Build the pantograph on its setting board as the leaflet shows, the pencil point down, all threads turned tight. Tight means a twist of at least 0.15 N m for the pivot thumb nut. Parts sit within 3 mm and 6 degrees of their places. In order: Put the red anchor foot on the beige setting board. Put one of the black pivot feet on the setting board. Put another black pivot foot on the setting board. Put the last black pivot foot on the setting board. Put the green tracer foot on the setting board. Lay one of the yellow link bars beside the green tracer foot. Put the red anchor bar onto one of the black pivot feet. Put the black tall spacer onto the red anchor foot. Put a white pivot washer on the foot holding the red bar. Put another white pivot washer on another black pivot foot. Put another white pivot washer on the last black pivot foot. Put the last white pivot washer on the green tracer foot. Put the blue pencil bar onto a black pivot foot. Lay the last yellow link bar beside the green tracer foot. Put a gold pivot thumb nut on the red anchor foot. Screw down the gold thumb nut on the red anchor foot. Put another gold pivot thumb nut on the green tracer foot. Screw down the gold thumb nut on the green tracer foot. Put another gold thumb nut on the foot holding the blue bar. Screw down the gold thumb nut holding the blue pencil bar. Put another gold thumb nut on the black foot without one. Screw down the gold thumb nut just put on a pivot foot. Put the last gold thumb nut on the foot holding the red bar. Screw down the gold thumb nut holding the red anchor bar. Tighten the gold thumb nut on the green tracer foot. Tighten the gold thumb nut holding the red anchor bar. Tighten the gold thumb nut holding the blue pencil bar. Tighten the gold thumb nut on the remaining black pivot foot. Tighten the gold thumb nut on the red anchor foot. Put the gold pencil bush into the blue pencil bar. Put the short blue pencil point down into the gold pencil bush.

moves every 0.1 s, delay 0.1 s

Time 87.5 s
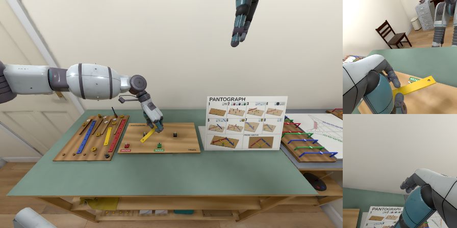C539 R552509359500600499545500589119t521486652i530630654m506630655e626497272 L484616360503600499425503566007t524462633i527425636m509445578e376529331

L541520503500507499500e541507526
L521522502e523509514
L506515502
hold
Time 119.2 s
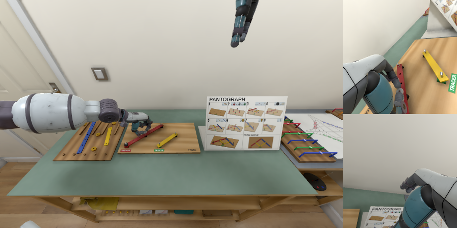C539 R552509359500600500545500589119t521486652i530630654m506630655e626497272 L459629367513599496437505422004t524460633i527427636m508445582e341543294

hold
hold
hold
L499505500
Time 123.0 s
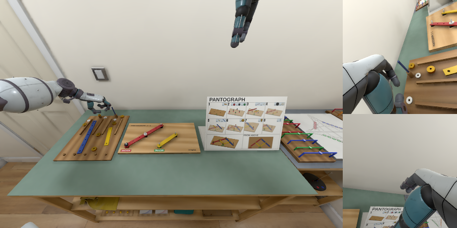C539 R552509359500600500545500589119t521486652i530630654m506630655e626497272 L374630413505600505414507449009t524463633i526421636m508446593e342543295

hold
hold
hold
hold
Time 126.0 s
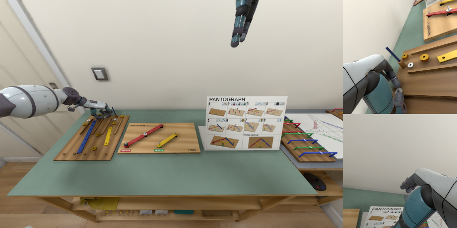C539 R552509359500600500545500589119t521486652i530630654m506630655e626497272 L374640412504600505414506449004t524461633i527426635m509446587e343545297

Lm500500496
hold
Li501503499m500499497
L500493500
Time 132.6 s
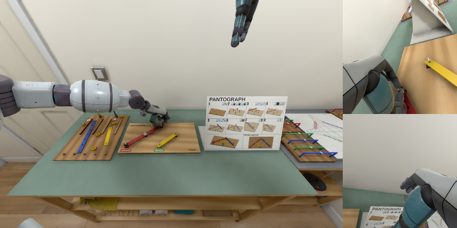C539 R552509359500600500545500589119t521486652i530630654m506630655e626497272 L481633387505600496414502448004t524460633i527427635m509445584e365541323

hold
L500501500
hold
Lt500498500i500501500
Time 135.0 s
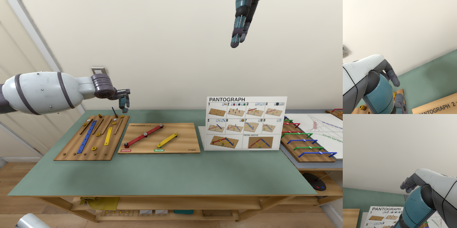C539 R552509359500600500545500589119t521486652i530630654m506630655e626498272 L421608398504600505527504404010t524463634i526421635m509446593e341540293

L438519514499460503500
L447535511498466503500
L460548508498475502500
L475552505499484502500
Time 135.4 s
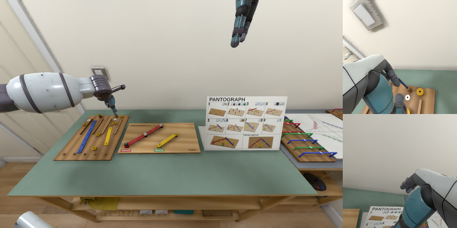C539 R552509359500600500545500589119t521486652i530630654m506630655e626497272 L398617403501600504571502429010t524463634i526421635m509446593e343540297

L488546502500492501500e509503514
L496530501
L500513500
L500504499500500501500
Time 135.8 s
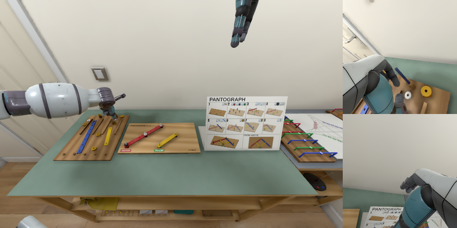C539 R552509359500600500545500589119t521486652i530630654m506630655e626497272 L393633404500600503578502437010t524463634i526421635m509446593e345541300

hold
hold
L505508502499500500500
L509515503497500500500
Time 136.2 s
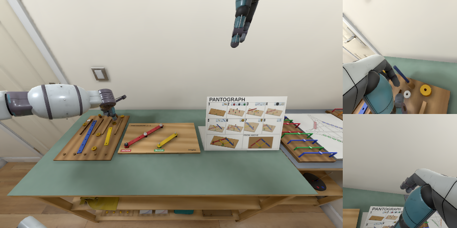C539 R552509359500600500545500589119t521486652i530630654m506630655e626498272 L393633404499600503578503437010t524463634i526421635m509446593e346542301

L508518503
L504514502
L500508500
hold
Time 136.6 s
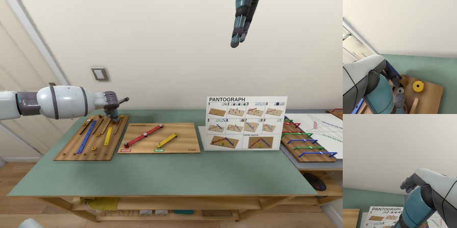C540 R552509359500600500545500589119t521486652i530630654m506630655e626497272 L395640404499600501578501437010t524463634i526421635m509446593e348542305

hold
hold
hold
Lt500498499i500502500
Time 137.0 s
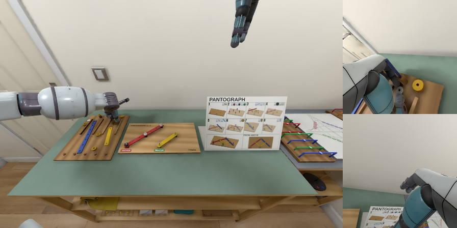C539 R552509359500600500545500589119t521486652i530630654m506630655e626498272 L395640404499600501578501437010t524463634i526421635m509446593e348543305

Lt500495499i500505500
hold
Lt500496500i500505500
Li501505500
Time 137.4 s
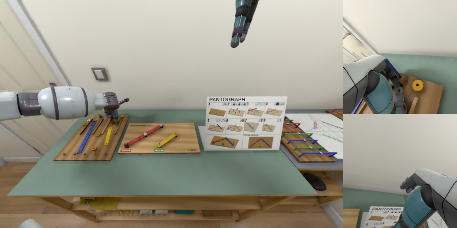C539 R552509359500600500545500589119t521486652i530630654m506630655e626498272 L395640404499600501578501437003t524459633i527425635m509446593e348543305

Lt500502500i500501500
Lt500500499i500502498m500500499
Lt501499498i501502498m500501496
Lt501496499i501504499
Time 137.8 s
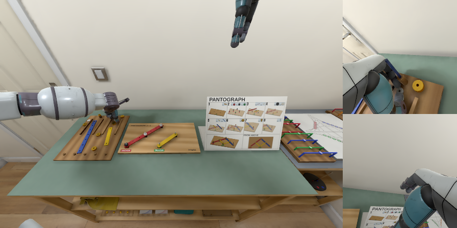C539 R552509359500600500545500589119t521486652i530630654m506630655e626498272 L395640404499600501578501437003t524460633i527427635m509446592e348543305

Lm500500496
Li500503499m500500496
L500501500m500500496
Lm500500496
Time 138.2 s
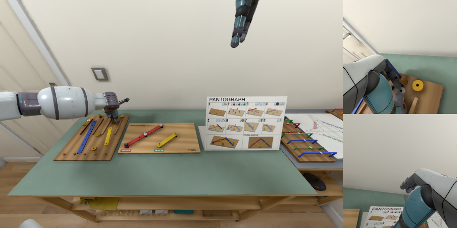C539 R552509359500600500545500589119t521486652i530630654m506630655e626498272 L395639404499600501578501437002t524459633i527428635m509447587e348543305

Lm500500497
L500493500i500502500m500499498
L500480500m500499500
L501463500t500498499m500499501
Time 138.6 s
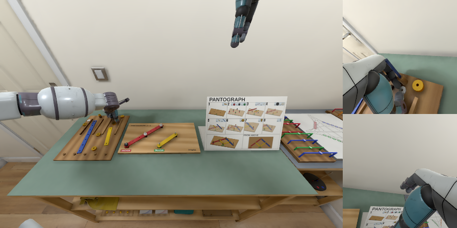C539 R552509359500600500545500589119t521486652i530630654m506630655e626498272 L395638404499600501578501437002t525459633i527428635m509446583e348542304

L503449499500501500500
L510442496500502500500e494489492
L521441492500503500500
L534449488499505500500t500497499i501503499m500500501
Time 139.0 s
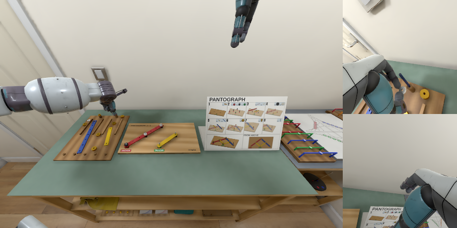C539 R552509359500600500545500589119t521486652i530630654m506630655e626498272 L398618403499600502577502436002t524459633i527428636m509445584e345538300

L547461483499507500500
L558475479499508501500t500496498i501504498m500500499
L565488476499509501500m500500498e518490524
L569497475499510500500m500500497e521489527
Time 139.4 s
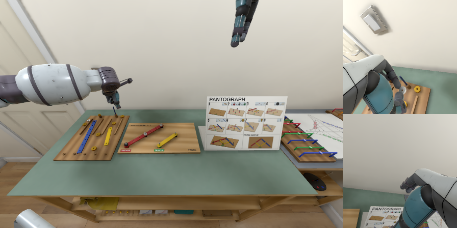C539 R552509359500600500545500589119t521486652i530630654m506630655e626497272 L417603396499600502570502429002t524459633i527428636m509445584e349536305

L570500475499510500500e525490530
L569501474499510500500m500499498e527493531
L569501474499510500500e533492534
L569501474499510499500e536490534
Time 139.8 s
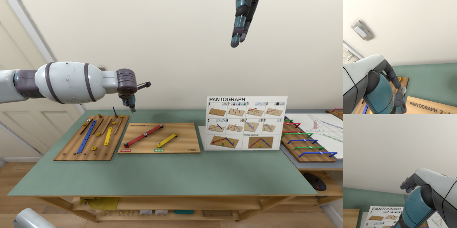C539 R552509359500600500545500589119t521486652i530630654m506630655e626497272 L445603386499600502560502420002t524459633i527428636m509445581e360532318

L569501475499510499500t501496499e540493535
L568500476499510499500m500501501e543492534
L567504475499510500500t500497499i500503498e546495534
L565509476499510500500m500501502e551498533
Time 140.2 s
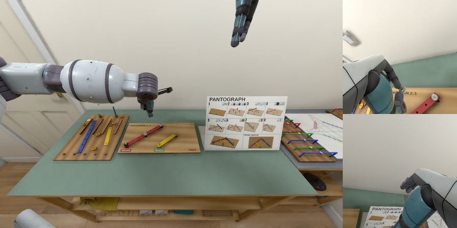C539 R552509359500600499545500589119t521486652i530630654m506630655e626497272 L472603376499600501548501412002t524459633i527428636m509445581e377529332

L561521476499509500500t500496498i500504498m500500501e550505531
L550534481499508499500i501504498e546513525
L537544487500506499500m500499499e537517519
L521548492t501496498
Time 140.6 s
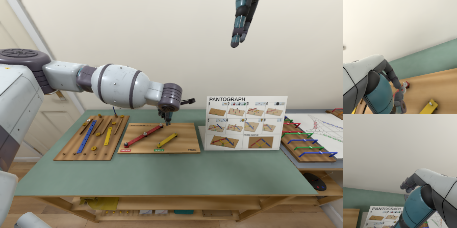C539 R552509359500600500545500589119t521486652i530630654m506630655e626497272 L495612368499600500538501407002t524459633i527428636m509445583e395532342

L509541496
L502526500
L499512500
hold
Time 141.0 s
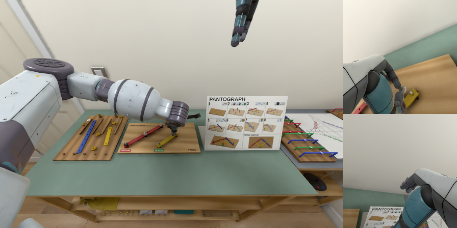C539 R552509359500600500545500589119t521486652i530630654m506630655e626497272 L499627366499600500536500407002t524459633i527428636m509444582e400539344

Lt500497499i500503499m500501501
Lm500501502
hold
Lm500500502
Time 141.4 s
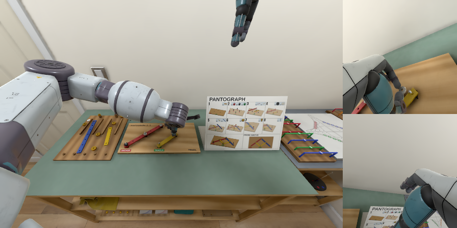C539 R552509359500600500545500589119t521486652i530630654m506630655e626497272 L499627366499600500536501407002t524459633i527428636m509445583e399539344

hold
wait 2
L504500500503501500500
L508501500505501500500
L510503499506500501500
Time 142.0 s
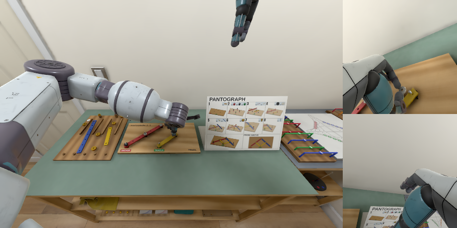C539 R552509359500600500545500589119t521486652i530630654m506630655e626497272 L500627367500600503535503406002t524459633i527428636m509445584e401539345

L508504499505500501500
L505504499e509500503
L501504500501500500500e504499501
L499504500
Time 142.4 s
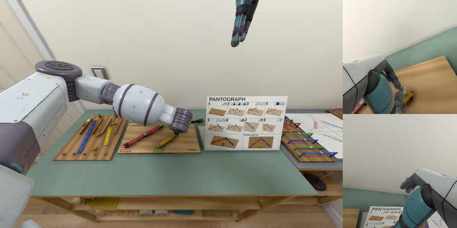C539 R552509359500600500545500589119t521486652i530630654m506630655e626497272 L502628366499600508535508407002t524459633i527428636m509445584e404540346

L500505500
L500503500
hold
hold
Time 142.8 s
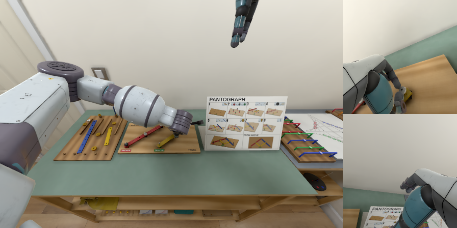C539 R552509359500600500545500589119t521486652i530630654m506630655e626497272 L502630367499600508535508407002t524459633i527428636m509445584e405541346

hold
hold
L500506500
L500511500
L500512499
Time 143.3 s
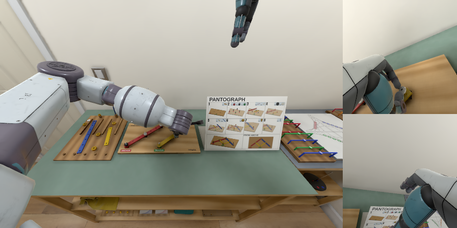C539 R552509359500600500545500589119t521486652i530630654m506630655e626497272 L502631367499600508535508407002t524459633i527428636m509445584e405542346

L500508500
L500504500
hold
hold
